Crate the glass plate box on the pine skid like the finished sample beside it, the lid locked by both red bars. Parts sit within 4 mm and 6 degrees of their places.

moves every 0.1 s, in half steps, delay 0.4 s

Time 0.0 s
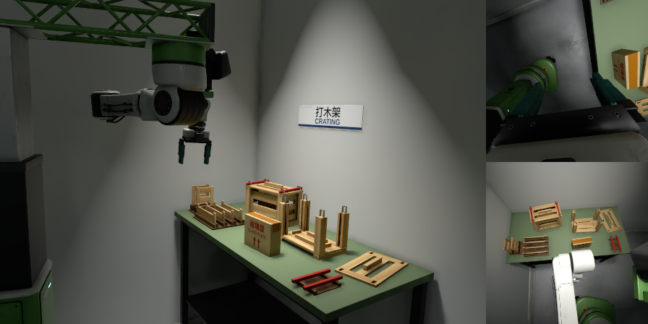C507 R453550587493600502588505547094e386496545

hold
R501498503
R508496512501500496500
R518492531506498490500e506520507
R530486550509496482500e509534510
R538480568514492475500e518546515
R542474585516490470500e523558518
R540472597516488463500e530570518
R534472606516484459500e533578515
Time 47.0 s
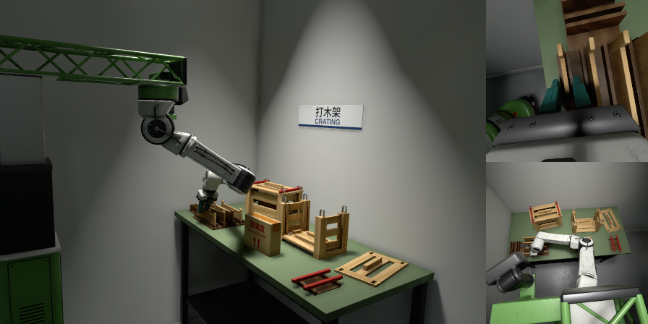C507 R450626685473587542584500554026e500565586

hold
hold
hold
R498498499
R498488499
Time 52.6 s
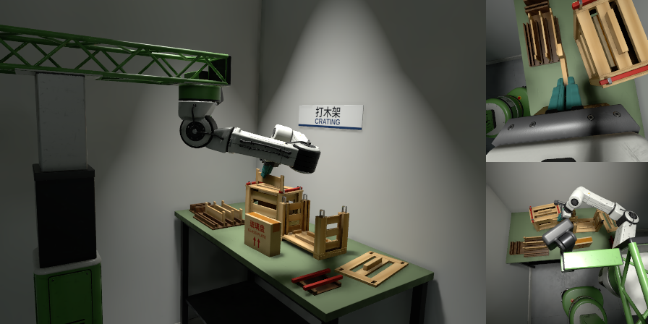C507 R530572651473587542584500554007e554536548

B531451500
B528455500
B525460500
B521467500
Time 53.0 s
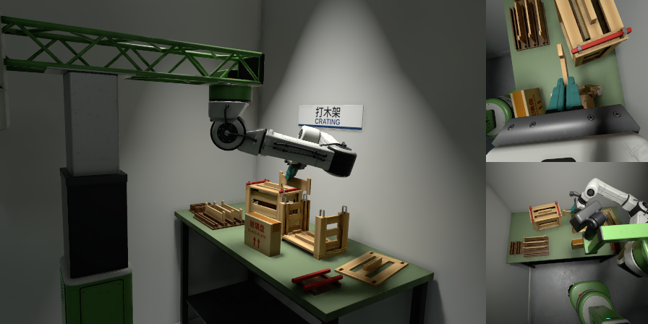C507 R557572638473587542585500553007e581536535

B517474499
B512481499
B507489500
hold
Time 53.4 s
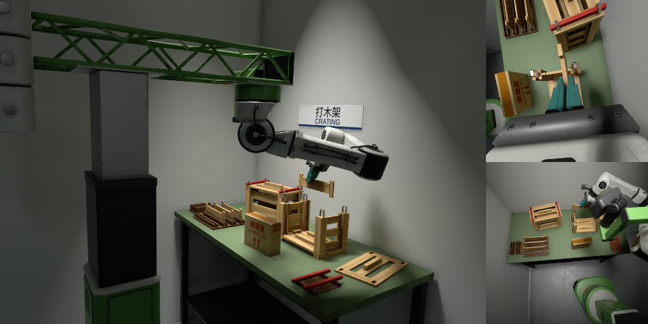C507 R577572628473587542584500554007e602536525

hold
hold
hold
R499514502
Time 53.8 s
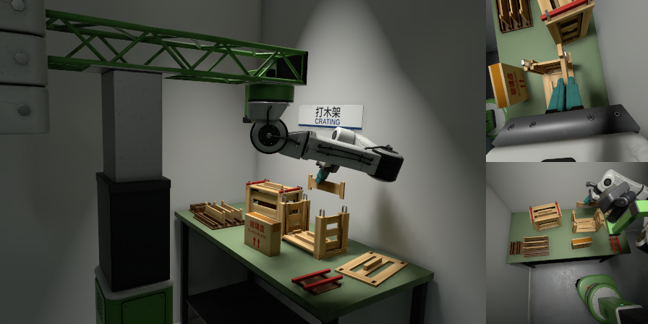C507 R585572625473587542585500553007e612536520

R499530504
R499538504
R499538502
R500538500
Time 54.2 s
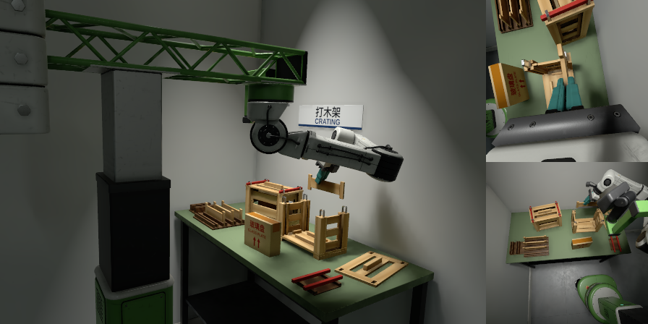C507 R585572625473587542585500553007e612536520

R500538500
R500530500
R498524499
R498526499
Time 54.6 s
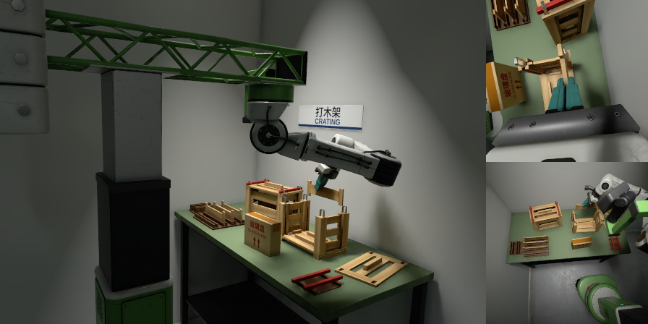C507 R584580626473587542584500553007e611540520

R500536500
R500552500
R500566500
R500574500
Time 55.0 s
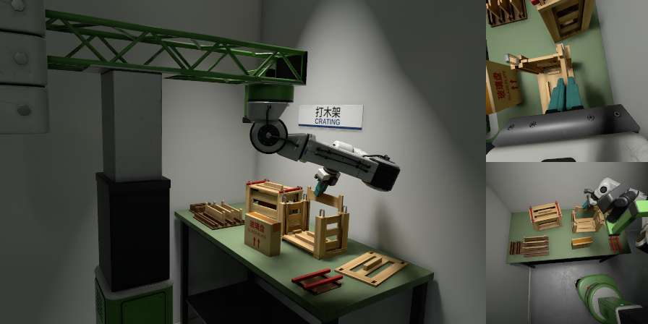C507 R584587626473587542585500553007e610543520

R500574500
R500574500
R500572500
R499564497
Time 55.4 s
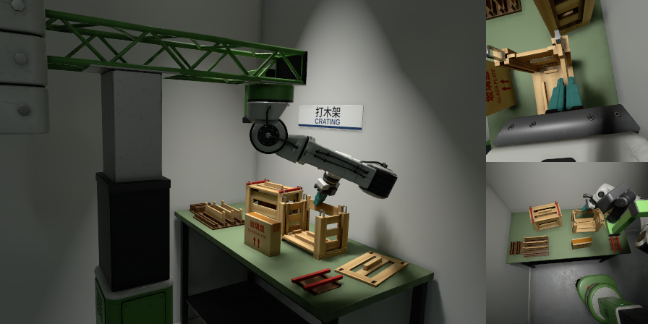C507 R584599626473587542584500554007e608549519

R501552498
R500536500
R500522500
R500512500
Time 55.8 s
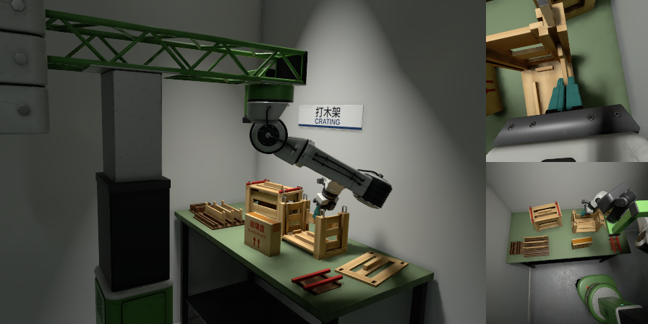C507 R584614626473587542584500553007e604557519

hold
hold
R500502500500500500515
hold
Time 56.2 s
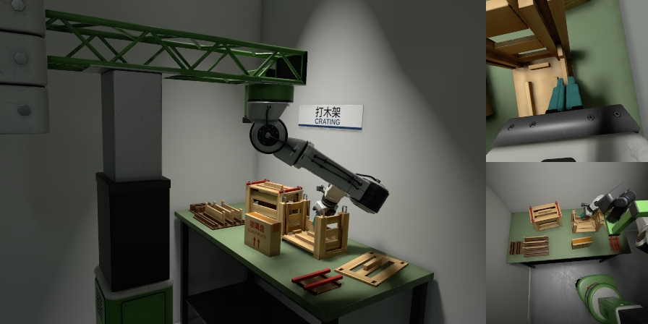C507 R584622626473587542584500553007e602561519

hold
hold
hold
hold
hold
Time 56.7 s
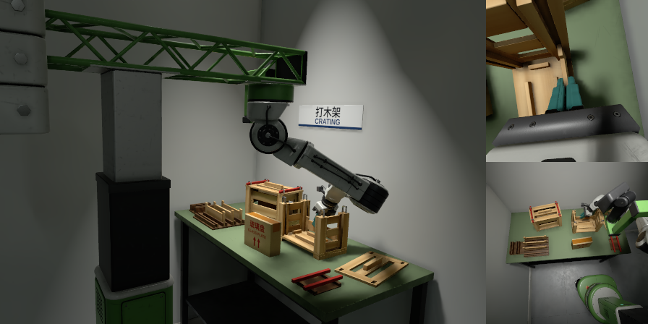C507 R584622626473587542584500553012e602561519

hold
hold
hold
R500480500e501498498
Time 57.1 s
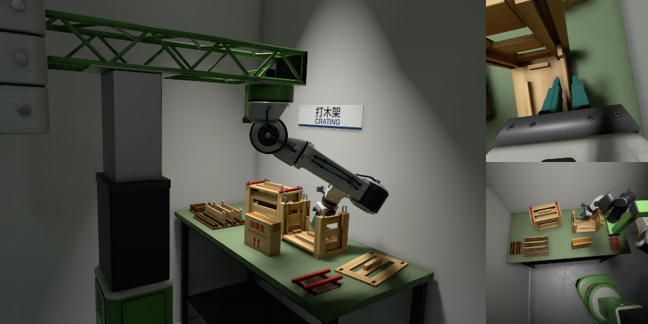C507 R584622626473587542584500553022e602561519

R500460500
R498438499
R498420499
R495404502
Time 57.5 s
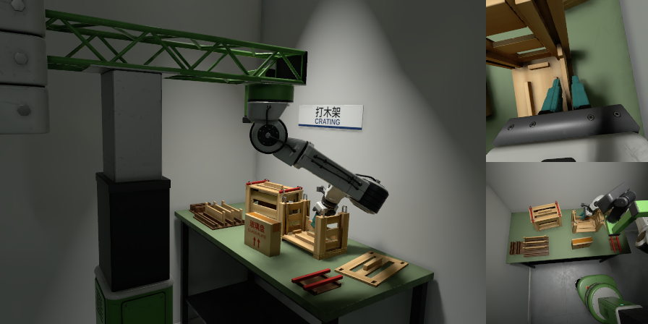C507 R584622626473587542584500554022e602561519

R490394505500500500503
R487390506
R484392509500500500504
R463404518
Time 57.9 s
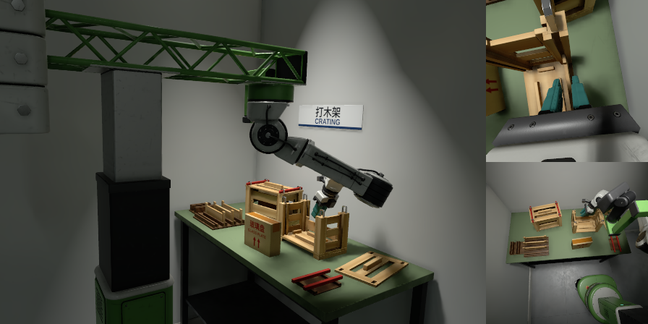C507 R584607626473587542585500553022e605556519

R441422531
R419454542
R406482547
R401498550e486500580
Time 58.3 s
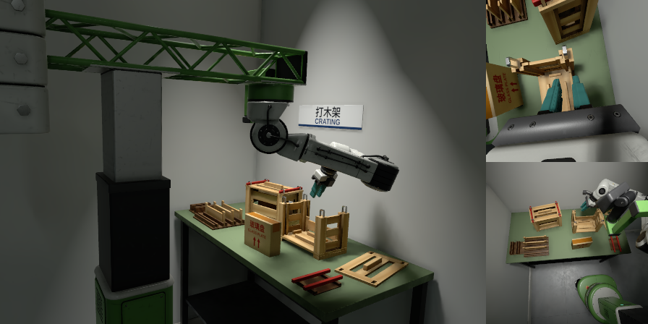C507 R581585627474587542585500553026e610544521

R401506550502500501500
R403516550
R403524550
R404530548501498503500
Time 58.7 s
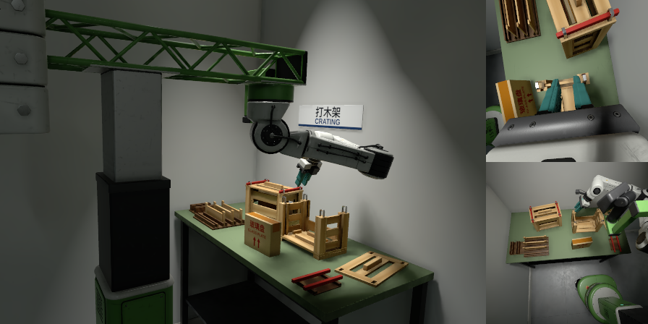C507 R564577636474587542585500553026e611536534

R406534547503498503500
R406536547504500501500
R406536547
R406536547
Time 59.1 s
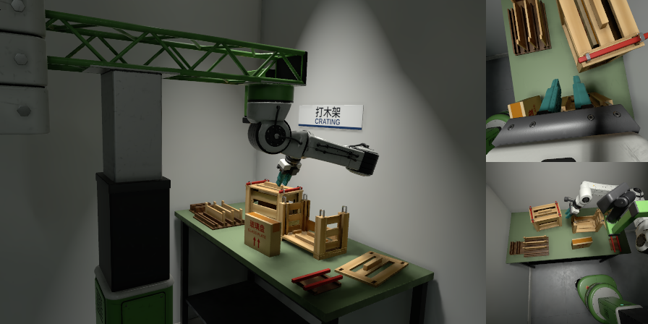C507 R543581647473587542584500553026e605537552

R408536548
R406534547
R406534547
R407536545
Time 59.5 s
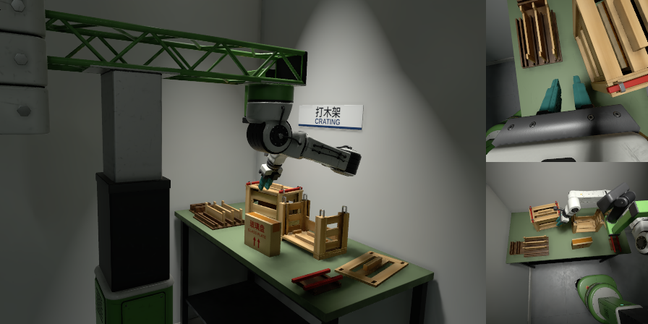C507 R524588657472586543584500554026e596541568

R406536547
R406534547
R408534548
R408534548
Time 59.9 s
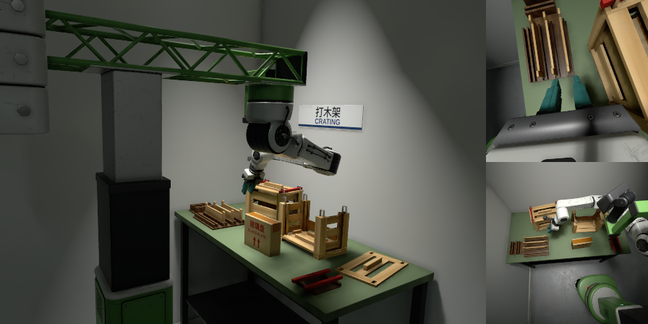C507 R504596668472586543584500554026e582544583

R409536546
R412534545
R419530542
R438522532
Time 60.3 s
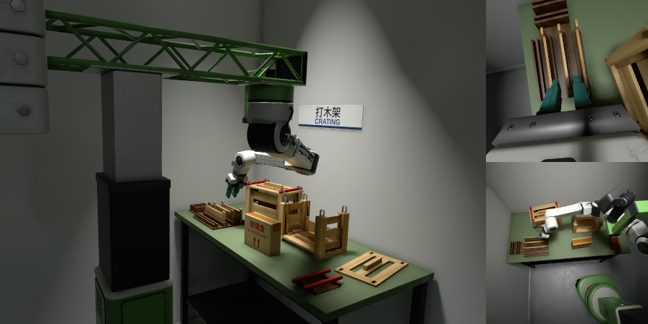C507 R484604678472586543584500554026e564546595

R460514521
R483506511
R494500504
hold
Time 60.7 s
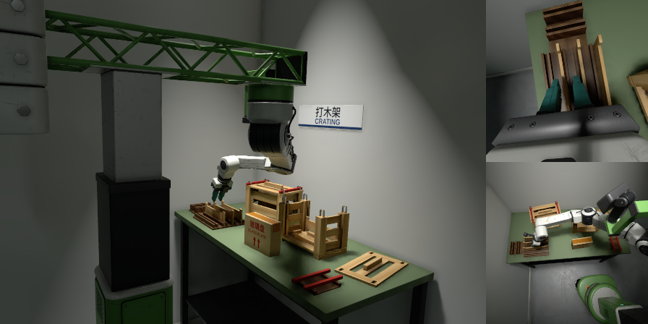C507 R467611687472586543584500554026e543547603

hold
hold
hold
hold
hold
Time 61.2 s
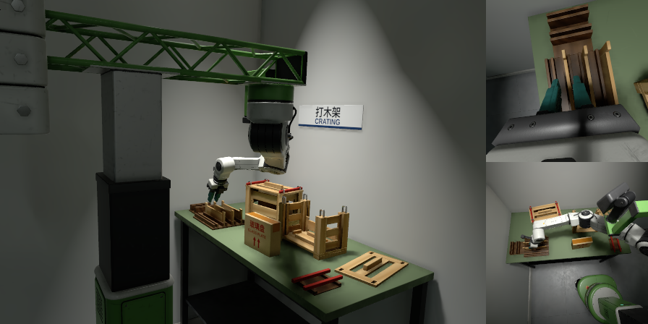C507 R463612689472586543584500554026e536547605

R502498501
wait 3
R497518501
R496538505
R493552508
R491550512
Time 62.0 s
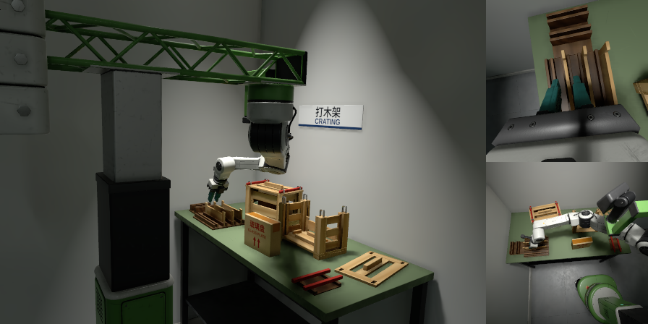C507 R463612689472586543584500554026e536547605

R494544510
R495534507
R497516503
hold
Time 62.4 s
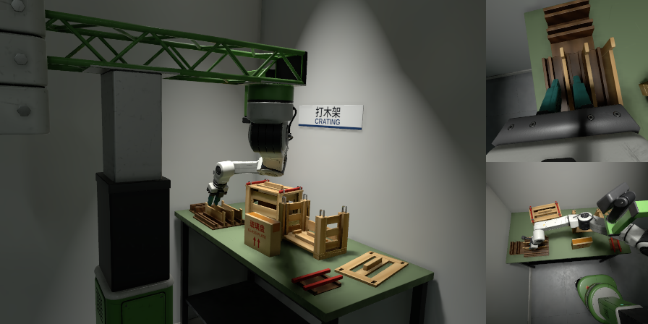C507 R462619690472586543584500554026e532550604

R500500500
R500500500500500500474
hold
hold
